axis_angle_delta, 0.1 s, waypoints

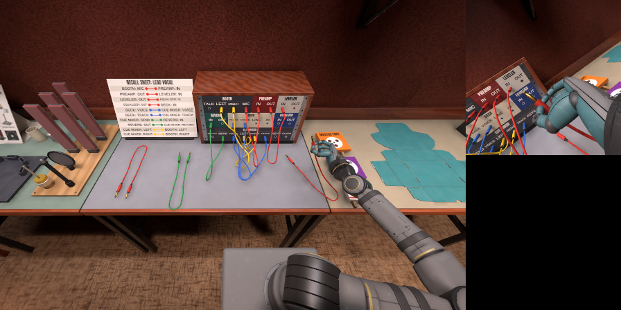R 514 -149 202, 64 74 -20, 76 -65 0, 1, tips 15 29 90, 16 48 91, 5 37 52. Base. Head 0 49. Camera 17 158 711, 66 0 -75, 0 -100 0

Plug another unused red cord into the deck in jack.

position: -3.0 -0.8 8.7; rotation: 0.60 -0.63 -0.49 21.3; gripper: 0.0; thumb: 0.1 1.0 -0.4; index: 0.2 -0.9 -0.5; middle: 0.0 0.0 0.0
base: 0.0 -0.1 0.0
head: 0.3 0.0
